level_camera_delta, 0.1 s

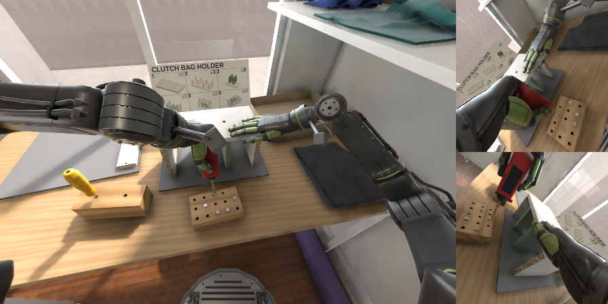R 102 389 384, -23 97 8, -94 -24 23, 30, tips 55 104 74, 26 143 97, 4 154 101, -18 144 99, -40 123 85. L -52 315 267, 5 100 0, -41 2 -91, 29, tips 37 -26 122, 17 -73 125, 3 -66 124, -12 -63 121, -27 -68 109. Base. Head 0 47. Camera 526, 0 73 68, 100 0 0

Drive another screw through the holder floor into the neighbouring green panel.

R505523496494499487486t500500500i500490509m503471523r501500498 L499507500499500501485t495473490i502518496m501504498r500499500l500500500 E499500
